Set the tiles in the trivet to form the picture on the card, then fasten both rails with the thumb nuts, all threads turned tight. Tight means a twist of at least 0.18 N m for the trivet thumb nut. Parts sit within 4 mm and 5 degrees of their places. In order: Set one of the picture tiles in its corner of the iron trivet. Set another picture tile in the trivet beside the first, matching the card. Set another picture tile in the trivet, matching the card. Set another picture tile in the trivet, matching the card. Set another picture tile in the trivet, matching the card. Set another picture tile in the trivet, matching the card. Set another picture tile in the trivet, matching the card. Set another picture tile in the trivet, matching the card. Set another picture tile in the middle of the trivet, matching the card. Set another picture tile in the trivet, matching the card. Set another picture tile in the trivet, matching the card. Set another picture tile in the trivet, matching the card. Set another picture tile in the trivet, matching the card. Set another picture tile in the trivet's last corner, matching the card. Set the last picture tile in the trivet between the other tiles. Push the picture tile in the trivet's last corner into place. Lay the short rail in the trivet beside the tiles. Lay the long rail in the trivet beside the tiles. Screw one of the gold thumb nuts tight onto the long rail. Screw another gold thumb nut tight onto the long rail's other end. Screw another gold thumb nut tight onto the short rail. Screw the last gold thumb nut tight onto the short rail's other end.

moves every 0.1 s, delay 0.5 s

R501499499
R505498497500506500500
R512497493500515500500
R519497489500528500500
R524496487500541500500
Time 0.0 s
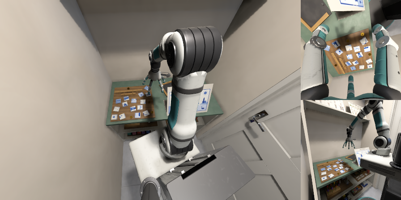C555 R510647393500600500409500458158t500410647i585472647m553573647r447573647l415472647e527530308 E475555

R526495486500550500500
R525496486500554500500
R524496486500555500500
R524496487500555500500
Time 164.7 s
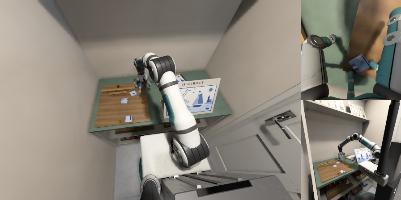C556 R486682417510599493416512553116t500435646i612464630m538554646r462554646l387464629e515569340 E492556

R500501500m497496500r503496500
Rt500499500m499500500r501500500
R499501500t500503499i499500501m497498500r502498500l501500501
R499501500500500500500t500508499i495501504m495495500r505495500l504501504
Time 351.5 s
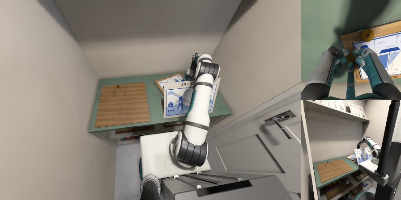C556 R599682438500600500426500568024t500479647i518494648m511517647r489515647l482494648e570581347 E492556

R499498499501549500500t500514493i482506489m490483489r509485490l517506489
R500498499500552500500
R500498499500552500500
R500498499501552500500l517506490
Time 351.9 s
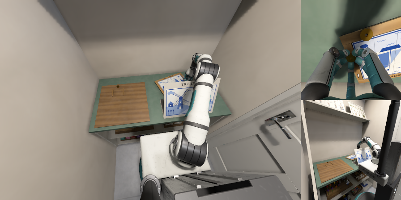C556 R599682437500600500440500580021t500482647i517494647m510516646r490515646l483494647e570581347 E492556

R500498499501553500500
R500498499500553500500
R500498499500552500500
R500498499500552500500
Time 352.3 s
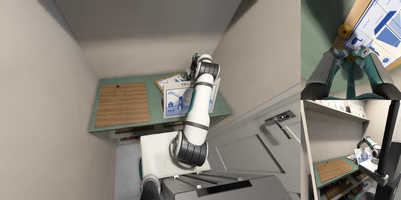C556 R599682437500600500510500600021t500482647i517495647m510516646r490515646l484494646e570581347 E492556

R500499499501552500500
R500499499501552500500
R500498499500552500500
R500499499500552500500r507484490
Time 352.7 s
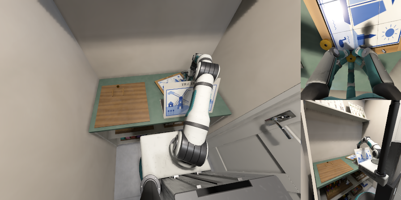C556 R599682437500600500578500563021t500482647i517495647m510516646r490515646l484494646e570581347 E492556

R500499499500553500500t500512494i486509491m489488492r503485492l515502492
R500498499500553500500t500509495i490511493m489492494r500485494l513498494
R500498499500552500500t500511494i489513492m487492493r499483493l516496493
R500498499500547500500t500513493i486515490m485490491r501480491l519496491
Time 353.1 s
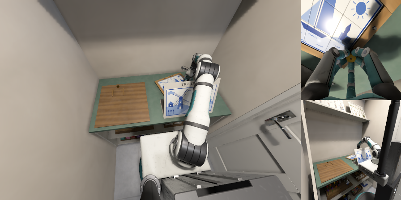C556 R599683437500600500599500490021t500482647i517493647m512515646r492516646l483496646e570581347 E492556

R500498499500534500500i486516489m483491491r501479490l520495490
R500499499500493500500i487518489m481492490l520492490
Ri487520489m480493490l520489490
Ri487520489m480492490r505483490
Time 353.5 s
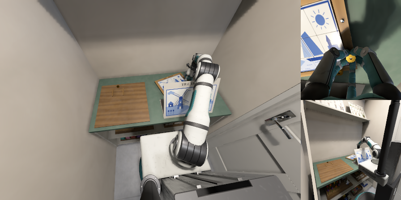C556 R599683437500600500563500422021t500482647i515490646m514512646r493518646l482499646e570581347 E492556

hold
Ri487519489m481492490r508484490l521491489
Rt500510495i488511492m489491493r506488493l516497492
R500497498t500503499i496505498m495498498r502496498l506498498
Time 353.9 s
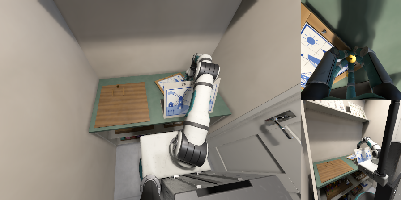C556 R599683437500600500546500411020t500483647i515490646m513512646r489514646l483499646e570581347 E492556

R500495498t500499500i501500500m500501500r499500500l500501500
R500490499r499500500l499500500
R500484499t500500499i501501499m500501499r499500499
R500482499t500500499m500500499r500501499l499499499
R499485499t500496500i504500500m502503500r498504500l497497500
R499491499t500493500i508500501m503507501r496507501l494496500
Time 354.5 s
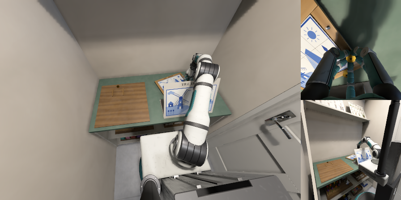C556 R599682437500600500547500412021t500482647i515490647m514513646r488515646l482497647e570581347 E492556

Rt500490500i511500501m504510501r495509501l491495500
hold
Ri506500500l495497500
B500501500
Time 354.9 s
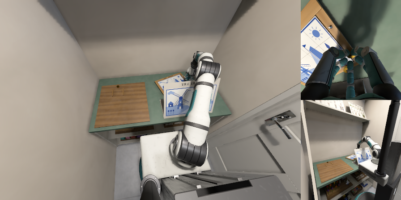C556 R599677437500600500546500411023t500481646i516490646m513514646r487515645l481497646e570578346 E492556

B500509500
B500524500
B500539500
B500549500
